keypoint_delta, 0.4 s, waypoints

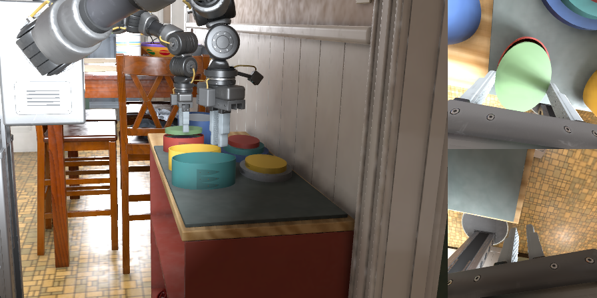R -4 245 1101, 0 100 0, 62 0 -79, 15. L -132 355 1803, 1 100 0, 21 0 -98, 89. Base. Camera 451, 1 23 97, 100 -2 0

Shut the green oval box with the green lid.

R500500500 L500503500498500510502500490 B500500500
